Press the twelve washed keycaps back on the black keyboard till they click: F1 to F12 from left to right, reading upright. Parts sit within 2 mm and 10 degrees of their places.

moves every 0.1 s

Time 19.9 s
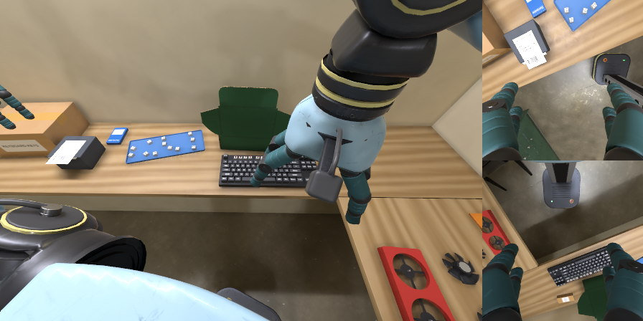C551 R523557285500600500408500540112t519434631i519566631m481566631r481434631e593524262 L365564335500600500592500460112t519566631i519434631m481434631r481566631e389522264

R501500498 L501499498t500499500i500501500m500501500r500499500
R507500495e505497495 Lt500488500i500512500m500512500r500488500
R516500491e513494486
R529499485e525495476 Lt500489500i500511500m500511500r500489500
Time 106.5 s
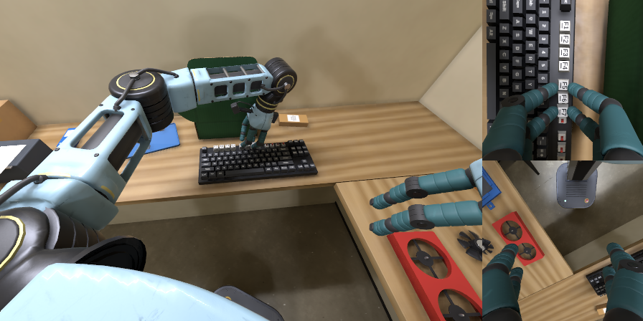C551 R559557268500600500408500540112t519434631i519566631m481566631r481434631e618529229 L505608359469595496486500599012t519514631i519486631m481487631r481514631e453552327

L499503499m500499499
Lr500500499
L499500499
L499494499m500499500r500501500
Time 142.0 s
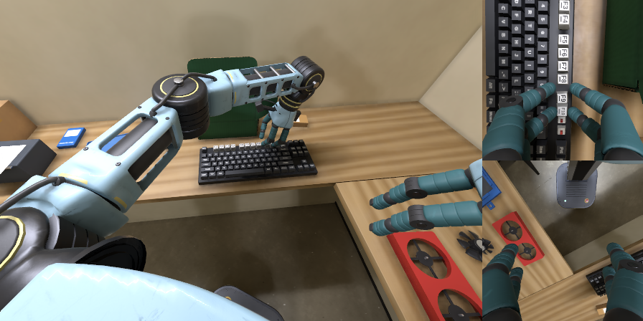C551 R559557268500600500408500540112t519434631i519566631m481566631r481434631e618530229 L521608361470595496487500599017t519517631i519483631m481485630r481515630e473552322

L498492498t500495500i500506500m500502501r500498501
L498496498r500497501
L498499499t500495500m500504501r500496501
L498501499t500496500i500504500m500504500r500495500
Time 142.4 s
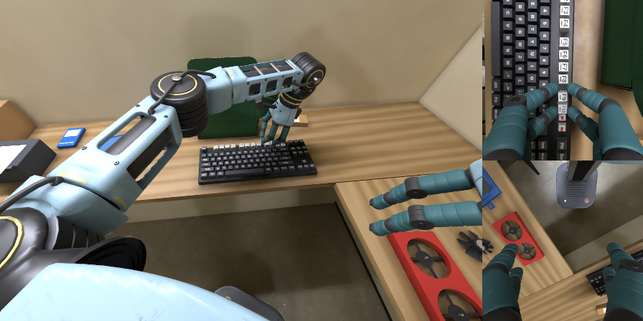C551 R559557268500600500408500540112t519434631i519566631m481566631r481434631e618530229 L521606361470595496487500599007t519512631i519488631m481486631r481513631e472551323

L498503499t500498499i500504499m500503499r500497499
L498505499t500495498i500509497m500508497r500492497
L498507499t500499500i500501500m500502500r500499500
L497508499i500498501
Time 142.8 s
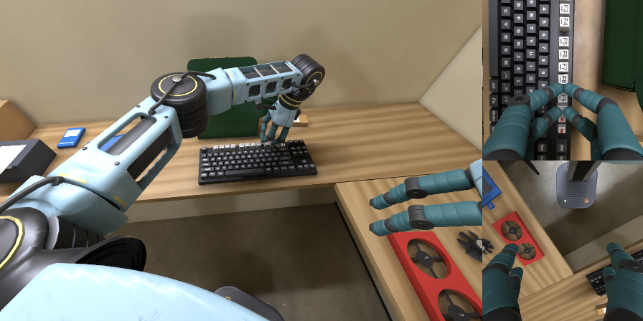C551 R559557268500600500408500540112t519434631i519566631m481566631r481434631e618530229 L521607361470595496487500599000t519508630i519494630m481492630r481508630e472552323

L497507499t500501501
L497508499m500498502
L497509499500500501500i500499500m500497502
Lm500496502r500502502
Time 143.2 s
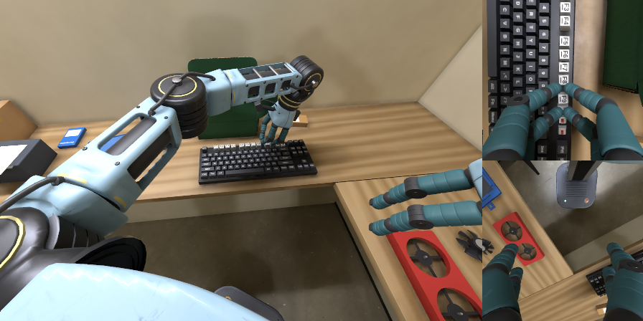C550 R559557268500600500408500540112t519434631i519566631m481566631r481434631e618530230 L521608361470595496487500599002t519509631i519491631m481493630r481508630e472552324

hold
Lm500495503r500503502
hold
Lm500494503r500503503
hold
L497504500t500510500i500490500m500482503r500514503
L497495500m500480503r500517502
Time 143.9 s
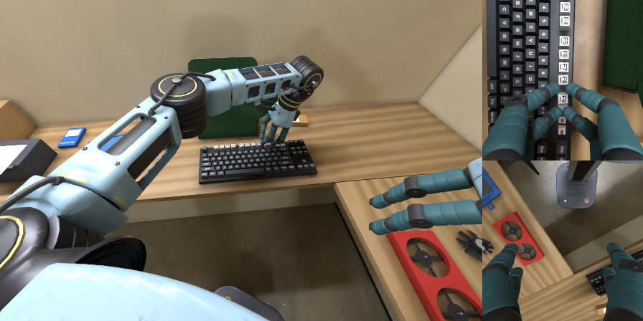C550 R559557269500600500408500540112t519434631i519566631m481566631r481434631e618530230 L521608361470595497486499599006t519511631i519489631m481492630r481508630e472552324

L492488498499504501500i500492500m500478503r500519502
L481484496499511501500m500495500r500516502
L464484490500521501500m500500499r500502500
L444489485500532501500m500505499r500496499
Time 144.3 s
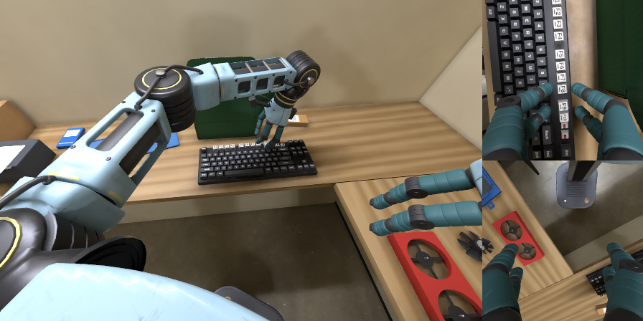C551 R559557268500600500408500540112t519434631i519566631m481566631r481434631e618530229 L515604359469595500499499600022t519519631i519481631m481476632r481525632e465550324

L428495483500540501500m500505499r500494499
L417498482499545501500
L413500482499545501500e400494489
L414499483499543502500e404496479
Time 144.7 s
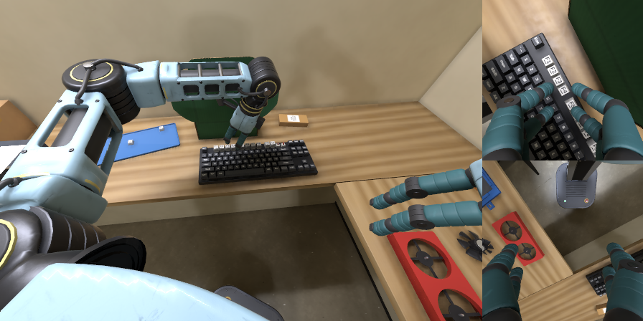C551 R559557268500600500408500540112t519434631i519566631m481566631r481434631e619530229 L492603355472595515543498590022t519519631i519481631m481480631r481520631e438547325

L417499485499539502500
L422499487500535502500
L426500491500531502500
L430500494500527502500
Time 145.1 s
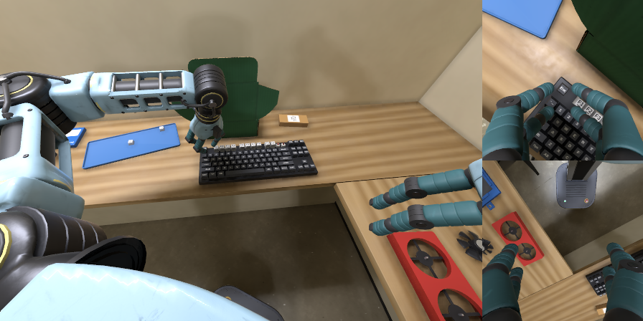C551 R559557268500600500408500540112t519434631i519566631m481566631r481434631e619530229 L469603352478594525573499569022t519519631i519481631m481480631r481520631e411548315

L433500498500523502500
L437500501500520501500
L441499504501517501500
L446499508501514501500
